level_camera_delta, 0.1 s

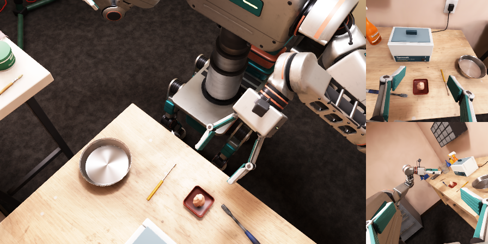R -161 561 736, 62 7 -78, -74 40 -55, 144. L 111 653 260, -58 62 -53, -62 8 78, 100. Camera 1744, 4 87 49, 100 -5 0

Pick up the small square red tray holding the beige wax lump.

R500500500500500500500 L497571496517486489500
